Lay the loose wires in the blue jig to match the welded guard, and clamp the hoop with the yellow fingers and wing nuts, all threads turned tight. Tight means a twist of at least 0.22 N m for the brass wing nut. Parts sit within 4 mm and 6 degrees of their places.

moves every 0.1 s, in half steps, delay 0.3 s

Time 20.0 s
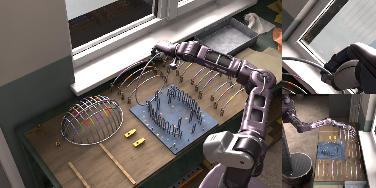C547 R526744522469591528435458563000t513539603i519546605m506545604r491536547l482535543e615721461

R582542425486516507500
R580552428488514505500
R576562430489512504500e561576429
R571570436490508500500e555574424
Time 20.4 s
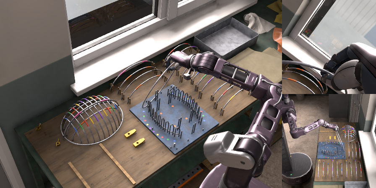C547 R542749509467591524444461573000t513539603i519546605m506545604r491536547l482535543e631735452

R563574443493504496500
R554574451495500493500
R539560465
R525544476498498496500
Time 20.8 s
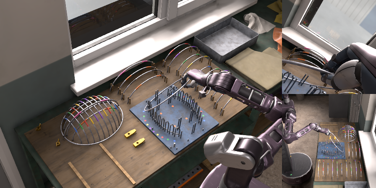C547 R557762495467592521451465579000t513539603i519546605m506545604r491536547l482535543e643749437

R511524486e508514478
hold
hold
hold
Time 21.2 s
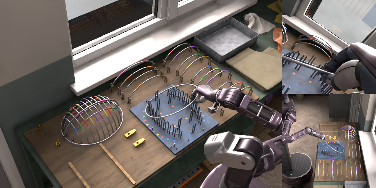C547 R565772489470593519449467580000t513539603i519546605m506545604r491536547l482535543e647754428

hold
hold
R497500503
hold
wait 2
